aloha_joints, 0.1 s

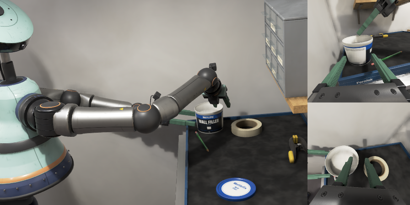R joints 84 54 -74 62 99 -57 154, 664 -371 956, 63 33 -70, 47 -88 1, 38. L joints 69 -15 -88 39 123 2 127, 611 -270 892, 57 -80 -16, -81 -58 0, 80. Torso joints 262. Camera -480 -1430 1580, 57 74 -35, 75 -65 -12
[1.199, -0.268, -1.528, 0.689, 2.154, 0.036, 2.220, 1.00, 1.474, 0.941, -1.287, 1.075, 1.734, -0.992, 2.687, 0.48, 0.262]

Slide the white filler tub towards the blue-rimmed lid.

[1.201, -0.267, -1.535, 0.693, 2.159, 0.040, 2.222, 1.00, 1.439, 0.910, -1.285, 1.044, 1.731, -0.956, 2.671, 0.38, 0.262]
